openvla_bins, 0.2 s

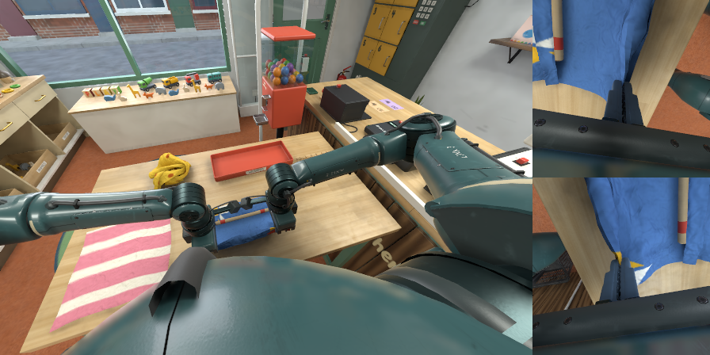R 36 150 538, 1 68 73, -29 -70 66, 2. L -149 192 499, 1 69 72, 29 69 -66, 2. Base. Head -20 48. Camera 1360, 0 -67 -74

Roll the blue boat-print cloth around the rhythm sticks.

125 114 125 124 129 127 6 125 114 125 123 129 127 6 128 128 128 128 128
